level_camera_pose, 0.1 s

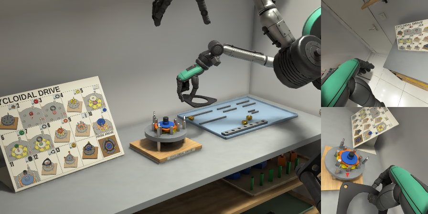R 99 618 1825, -3 100 0, -99 -3 -12, 4, tips 15 34 124, 15 61 125, 6 45 62, -10 43 56, -22 42 51. L 52 207 1199, 0 100 -1, 100 0 3, 96, tips 15 12 123, 21 -106 124, 4 -106 125, -13 -107 122, -28 -104 102. Base. Camera 1572, 0 34 94, 100 0 0
R525654706497600500401497488004t500500500i500500500m500500500r500500500l500500500 L513552550500600499600500503096t500500500i500500500m500500500r500500500l500500500 B500500500

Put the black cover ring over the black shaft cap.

R515654697498600500400498494000t500509498i501491497m500500501
